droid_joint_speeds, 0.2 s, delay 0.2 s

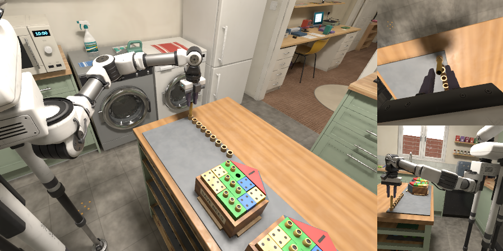R joints -56 101 83 89 79 97 56, 779 103 108, 0 0 -100, 100 -1 0, 27. Torso joints 606. Base. Camera 316 -536 606, 45 63 -63, 83 -55 4

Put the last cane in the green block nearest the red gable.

[0.00, 0.00, 0.00, 0.00, 0.00, 0.00, 0.00, 0.91, 0.000, 0.000, 0.000, 0.00]
